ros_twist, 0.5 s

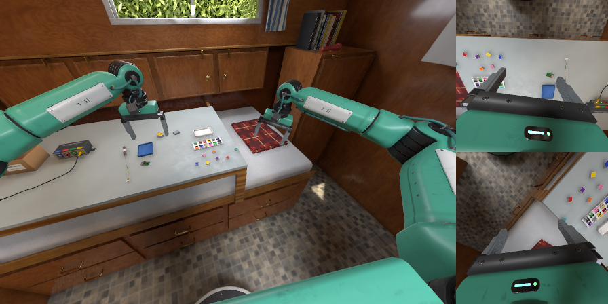R 647 -297 180, 6 16 -99, 48 86 16, 110. L 669 190 246, 0 0 -100, 0 100 0, 110. Camera 139 -16 580, 74 -14 -66, -18 -98 0

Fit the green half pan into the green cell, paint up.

right_twist: {linear: {x: 0.097, y: 0.110, z: -0.039}, angular: {x: 0.24, y: -0.02, z: -0.71}}
right_gripper: {position: 0.110}
left_twist: {linear: {x: 0.000, y: 0.000, z: 0.000}, angular: {x: 0.00, y: 0.00, z: 0.00}}
left_gripper: {position: 0.110}
